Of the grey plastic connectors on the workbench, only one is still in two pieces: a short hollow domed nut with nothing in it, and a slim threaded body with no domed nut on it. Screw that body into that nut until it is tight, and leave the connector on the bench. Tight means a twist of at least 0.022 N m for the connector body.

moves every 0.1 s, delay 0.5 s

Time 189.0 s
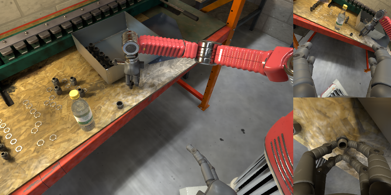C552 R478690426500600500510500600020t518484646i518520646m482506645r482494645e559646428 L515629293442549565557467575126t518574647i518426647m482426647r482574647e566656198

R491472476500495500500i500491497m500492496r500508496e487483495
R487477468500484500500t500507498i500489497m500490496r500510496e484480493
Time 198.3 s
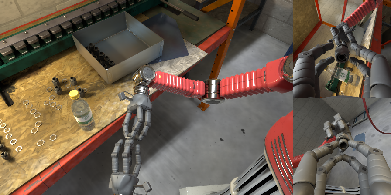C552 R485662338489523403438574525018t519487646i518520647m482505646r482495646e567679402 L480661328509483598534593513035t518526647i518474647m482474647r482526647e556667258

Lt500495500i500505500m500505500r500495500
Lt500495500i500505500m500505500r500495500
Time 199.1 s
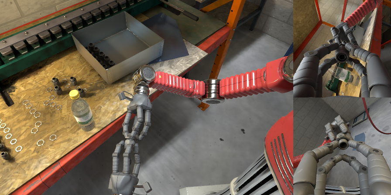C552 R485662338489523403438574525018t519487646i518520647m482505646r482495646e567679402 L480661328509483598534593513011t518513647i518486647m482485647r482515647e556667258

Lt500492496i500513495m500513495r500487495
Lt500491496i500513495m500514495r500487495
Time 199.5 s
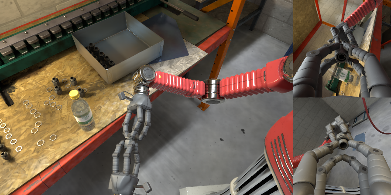C552 R485662338489523403438574525018t519487646i518520647m482505646r482495646e567679402 L480661328509483598534593513005t519509648i518488647m482484647r482513647e556667258

R502494499497505469500 L501498501503494531500
R502492499496508456500e495495502 L501498501504492544500
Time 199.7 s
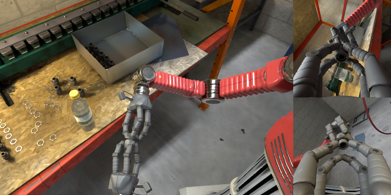C552 R485662338489523403438574525018t519487646i518520647m482505646r482495646e567679402 L480661328509483598534593513004t519509647i518489647m482486647r482512647e556667258

R501491499495509447500 L501499501505491553500
R500491498494510445500 L501498501506491556500t500493497i500511496m500511496r500488495e500498505
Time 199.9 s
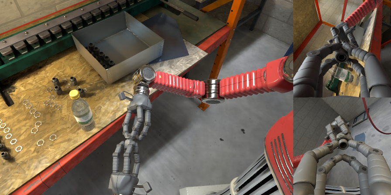C552 R485662338489523403438574525018t519487646i518520647m482505646r482495646e567679402 L480661328509483598534593513001t519508646i518490646m482488646r482511646e556667258

R498491499494510442500 L501498501506490558500t500492496i500512495m500512495r500487494
R497492499494510442500 L501498501506490558500t500491496m500513495r500486494
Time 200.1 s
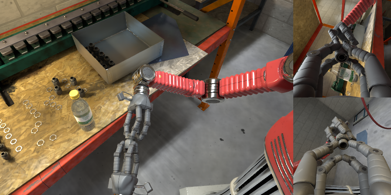C552 R485661338490523403451583525018t519487646i518520647m482505646r482495646e567679402 L480661328509483598519597515001t519508646i518490646m482487646r482511646e556667258

R495493499494510442500 L501498501506489558500i500512495
R494494499494510442500e494493501 L501498500506489559500
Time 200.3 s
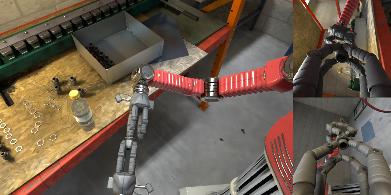C552 R486660338492524403483595525018t519487646i518520647m482505646r482495646e566677403 L480661328509483598485597518001t519508646i518490646m482487646r482511646e556667258

R493496500495510442500e495495501 L501498501506490558500
R493497501494510442500e496495502 L501498501506490558500
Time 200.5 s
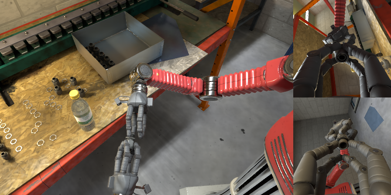C552 R485658337494522403523595521018t519487646i518520647m482505646r482495646e564676403 L480661328509483598447582520001t519508646i518491646m482488646r482511646e556667259

R493500501494510443500e498496504 L501498501506490557500
R493501501494510442500e499496504 L501498501506489558500
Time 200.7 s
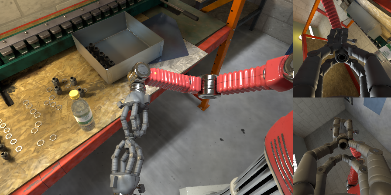C552 R484656337496520402561578514018t519487646i518520647m482505646r482495646e563674404 L481661329509483598417553517001t519507646i518491646m482488646r482511646e556667259

R494502501495510442500e500497505 L501498500506489558500
R495503501495510443500e502498506 L501498500506490557500
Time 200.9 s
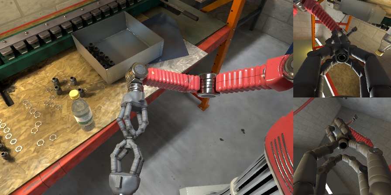C552 R483655337497518402588547506018t519487646i518520647m482505646r482495646e562672405 L481661329509483598402514511000t519507646i518491646m482488646r482511646e557667259

R496505502494510443500 L501499501506490558500
R497506502494511442500 L501499501506490558500
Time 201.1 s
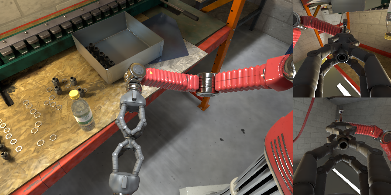C552 R481655337497515401600509499018t519487646i518520647m482505646r482495646e560671405 L480661329509482598403474505000t519507646i518491646m482488646r482511646e556667260

R499507502494511442500 L501499501506489558500e501500503
R501507501494510443500 L502498500506489558500
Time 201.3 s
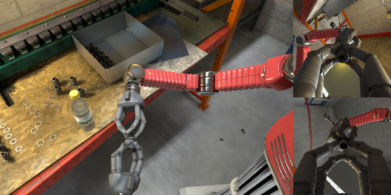C552 R479656338496513401594467492018t519487645i518520647m482505646r482495646e560670406 L480661329509482598422437496000t519507646i518491646m482488646r482511646e557667260

R502506501494509447500 L502498500505490554500
R503504501496507459500e506498509 L501499501504493542500
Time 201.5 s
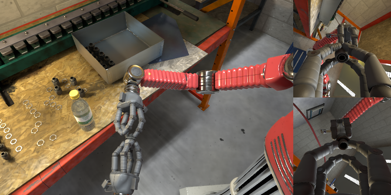C552 R478657338494512401573433488018t519487645i518520647m482505646r482495646e560670407 L480661329509482598453412489000t519507646i518491646m482488646r482511646e557667260

R502502501497505472500 L501499501503495528500
R502500500499503487500 L501499500501498513500
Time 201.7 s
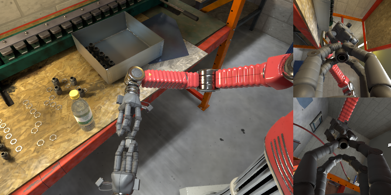C552 R477658338491511401539409486018t519487645i518520647m482505646r482495646e561669409 L480661329509482598493402483000t519507646i518491646m482488646r482511646e556667260

R501499500500501496500 Lt499495498i500508497m500508497r500491497
R501498500
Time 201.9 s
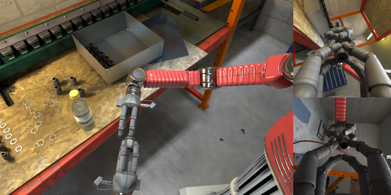C552 R477660339489511401500401489018t519487645i518520647m482505646r482495646e563669412 L481661329509482598534408480000t519507646i518491646m482488646r482511646e557667261

hold
Lt499496498i500507497m500507497r500492496
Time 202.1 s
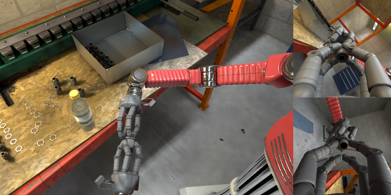C552 R478661339487512402472404492018t519487645i518520647m482505646r482495646e564668414 L480661329509483598559421480000t520507646i518491646m482488646r482511646e557667261

Lt499504499i500499499m500500499r500499498
Lt499513500i500490500m500492500r500509499
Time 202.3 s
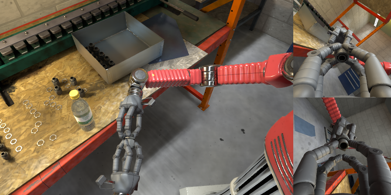C552 R478662339486513402465406493018t519487645i518520647m482505646r482495646e565668415 L480661329509483598564426481000t520507646i518491646m482488646r482511646e557667261

Lt499515501i500486501m500489501r500512501
Lt499514501i500486501m500488501r500512501
L501498500t500506501m500493501r500507501
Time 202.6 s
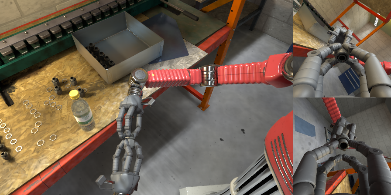C552 R478662339487513402465406493018t519487645i518520647m482505646r482495646e565668415 L480661329509483598564425481001t519507646i518491646m482488646r482511647e556667261

Lt500501500i500497500m500497500r500502500
hold
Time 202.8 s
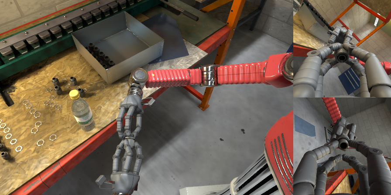C552 R478662339487513402466406493018t519487645i518520647m482505646r482495646e565668415 L480661329509483598564425481002t519508646i518490646m482488646r482512646e556667261

R501498500500499505500 L501498500500501495500i500501500
R500496499501497516500 L501498500499503484500
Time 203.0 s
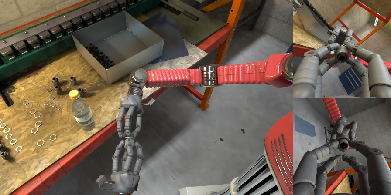C552 R478662339486513402466406493018t519487645i518520647m482505646r482495646e565668415 L480661329509483598564425481019t518519646i518483646m482482646r482518646e556667261

R499494499503495530500 L501498500497505470500
R499492499505492544500 L501499500495507456500
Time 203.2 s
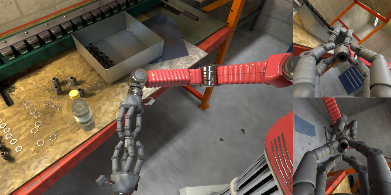C552 R478662339486513402466406493018t519487645i518520647m482505646r482495646e565668415 L481661329509483598564425481032t518525647i518476647m482476647r482524647e556667261

R500491499506491553500 L501499500495509448500
R502490498506490556500e493505486 L501499500495510444500
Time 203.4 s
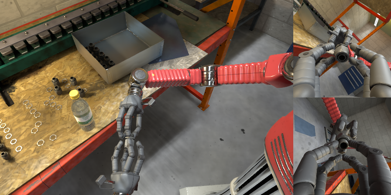C552 R478662339486513402466406493018t519487645i518520647m482505646r482495646e565668415 L480661329509483598564425481032t518524647i518475647m482476647r482524647e556667261

R503490498506490558500 L501498499494510442500
R505491498506490557500 L501498499494510443500
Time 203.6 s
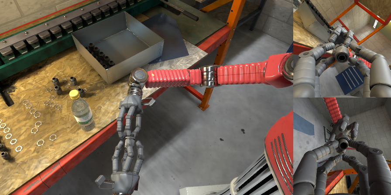C552 R478661339487512402475404492018t519487645i518520647m482505646r482495646e564668414 L481661329509483598556420480032t518524647i518476647m482476647r482524647e556666261

R507492499506490558500 L501498500494511442500
R508493499506490558500 L501499501494511442500
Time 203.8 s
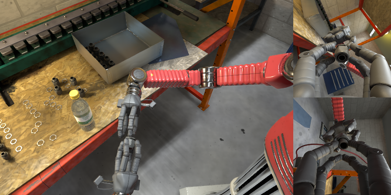C552 R477660339489511401505401488018t519487645i518520647m482505646r482495646e563669412 L480661329509483598528406481031t518524647i518476647m482476647r482524647e557667260

R509495499506489558500e500504492 L501498500494510442500
R509497498506489557500 L502499499494510443500
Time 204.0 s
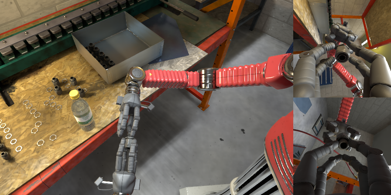C552 R477658338491511401544411486018t519487645i518520647m482505646r482495646e562669410 L480661329509482598488402483031t518524647i518476647m482476647r482524647e556667260

R509499499505490557500 L502499499494510443500
R509500499505490558500 L501499500494510442500
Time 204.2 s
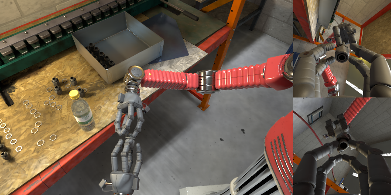C552 R478657338494512401576437488018t519487645i518520647m482505646r482495646e561670408 L480661329509483598449414489031t518524647i518476647m482476647r482524647e557667259

R509502500506490558500 L501498501494510442500
R508503500506490558500e506508496 L501498500494510442500e500500500
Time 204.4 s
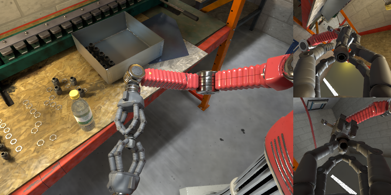C552 R480656338496514401596473492018t519487645i518520647m482505646r482495646e560670407 L480661329509483598418442498031t518524647i518476647m482476647r482524647e556667258

R507504501506490558500e507509495 L501498500494510442500
R506506501506490557500e508510495 L501498500495510443500
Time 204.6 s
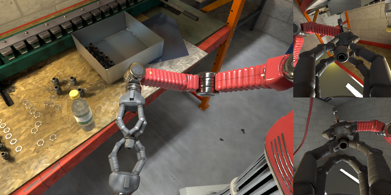C552 R481655337497516401599514500018t519487645i518520647m482505646r482495646e560671405 L481661329509483598402479505031t518524647i518476647m482476647r482524647e556667258

R504506501506490557500 L501499500495510443500
R502507501506489557500 L501499500494510443500
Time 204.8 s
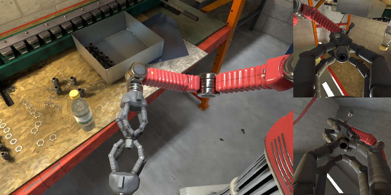C552 R483656337497518402585552507018t519487645i518520647m482505646r482495646e561672405 L481661329509483598403520512031t518524647i518476647m482476647r482524647e556667257

R501505501505490552500 L501498500495510448500
R500505501504493543500 L501498500496508458500
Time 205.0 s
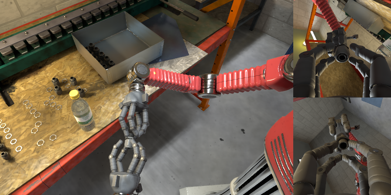C552 R484657337496521402556581515018t519487645i518520647m482505646r482495646e563674404 L481661329509483598420558517031t518524647i518476647m482476647r482524647e556667256

R500503501503495529500 L501499500497505471500
R500500501502497515500 L501498500498502485500
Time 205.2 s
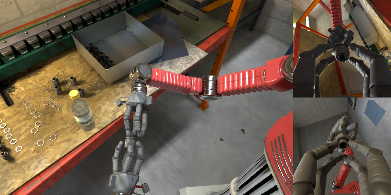C552 R485658338494523403519596521018t519487645i518520647m482505646r482495646e564676403 L481661329509483598450585519031t518524647i518476647m482476647r482524647e556667257

hold
R501499500
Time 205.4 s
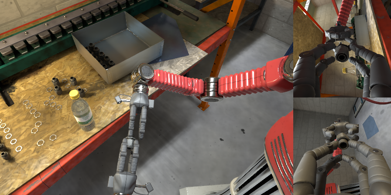C552 R486660338492524403479594525018t519487645i518520647m482505646r482495646e566677403 L481661329509483598489598518031t518524647i518476647m482476647r482524647e556667256

L501499500
Lt500497500i500503500m500503500r500497500
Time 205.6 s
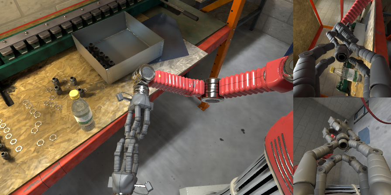C552 R485661338490523403449582525018t519487645i518520647m482505646r482495646e567678402 L481661329509483598522596515031t518524647i518476647m482476647r482524647e556667255

Lt500495500i500505500m500505500r500495500
Lt500495500i500505500m500505500r500495500
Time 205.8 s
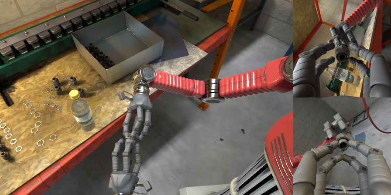C552 R485662338489523403438574525018t519487645i518520647m482505646r482495646e567679402 L480661329509483598534593513031t518524647i518476647m482476647r482524647e556667255

Lt500495500i500505500m500505500r500495500
Lt500495500i500505500m500505500r500495500
Lt500495500i500505500m500505500r500495500
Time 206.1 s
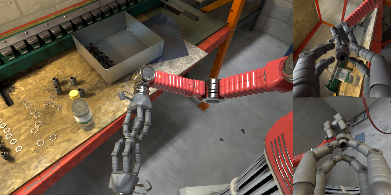C552 R485662338489524403438574525018t519487645i518520647m482505646r482495646e567679402 L480661329509483598534593513031t518524647i518476647m482476647r482524647e556667255

Lt500495500i500505500m500505500r500495500
Lt500495500i500505500m500505500r500495500
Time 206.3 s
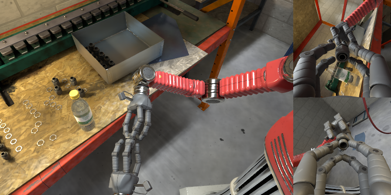C552 R485662338489524403438574525018t519487645i518520647m482505646r482495646e567679402 L480661329509483598534593513026t518521647i518478647m482478647r482522647e556667255

Lt500494500i500505500m500505500r500495500
Lt500493500i500501500m500506500r500494500
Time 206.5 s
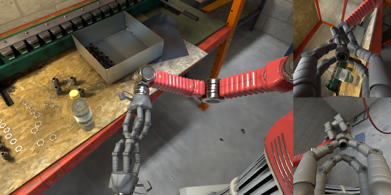C552 R485662338489524403438574525018t519487645i518520647m482505646r482495646e567679402 L480661329509483598534593513020t518518647i518481647m482481647r482519647e556667255

Lt500493499m500507499r500499499
Lt500492498i500500499m500508499r500500499
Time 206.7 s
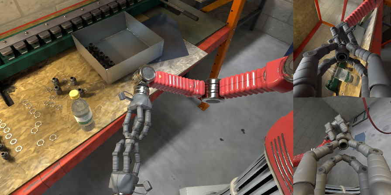C552 R485662338489523403438574525018t519487645i518520647m482505646r482495646e567679402 L480661329509483598534593513015t518515647i518484647m482484647r482516647e556667255

Lm500509498
Lt499493497i500507498m500508497r500492498
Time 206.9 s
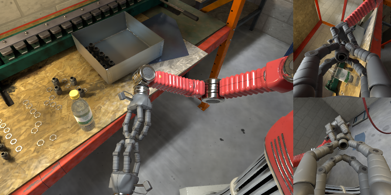C552 R485662338489523403438574525018t519487645i518520647m482505646r482495646e567679402 L481661329509483598534593513011t518514647i518486647m482486647r482513647e556667255

Lt499490495i500512495m500512494r500487495
Lt499487494i500516494m500516492r500484494
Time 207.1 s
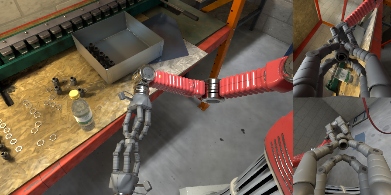C552 R485662338489523403438574525018t519487645i518520647m482505646r482495646e567679402 L481661329509483598534593513009t519512648i518487647m482487648r482512648e556667255

R501498500499501496500 L501498500501500504500
R502497499498503486500e499500498 L501498501502498514500
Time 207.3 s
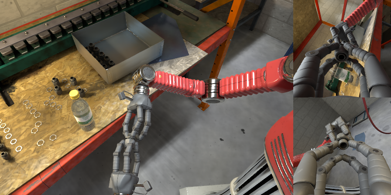C552 R485662338489523403438574525018t519487645i518520647m482505646r482495646e567679402 L481661329509483598534593513008t519510648i518486647m482488648r482512647e556667255

R502495499497505473500 L501498501503495528500t499489495r500486494
R502492499496507459500 L501498501504493542500e501500505
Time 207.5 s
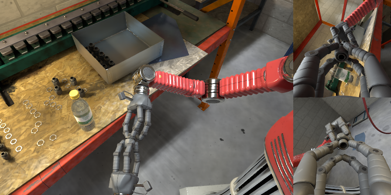C552 R485662338489523403438574525018t519487645i518520647m482505646r482495646e567679402 L480661329509483598534593513007t519510648i518486647m482489648r482512647e556667255

R501491499495509449500 L501498501505491551500
R500491499495509445500 L501498501506490555500
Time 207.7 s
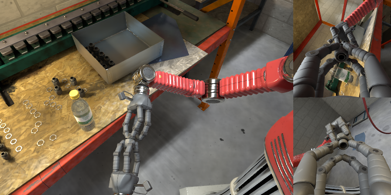C552 R485662338489523403438574525018t519487645i518520647m482505646r482495646e567679402 L480661329509483598534593513005t519509647i518488646m482490647r482510646e556667255

R498491498494509444500e492492501 L501498501506490556500
R497491498494510444500e492493500 L501498500506490557500
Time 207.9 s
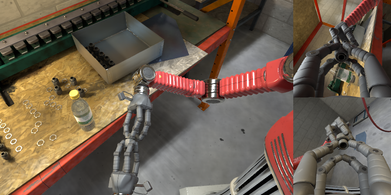C552 R485661338489523403445580525018t519487645i518520647m482505646r482495646e567679402 L480661329509483598526595515004t519508647i518488646m482490647r482510646e556667255

R496493499495510445500e493494501 L501498500505490555500
R495494500495510445500e493494502 L502499501505490555500
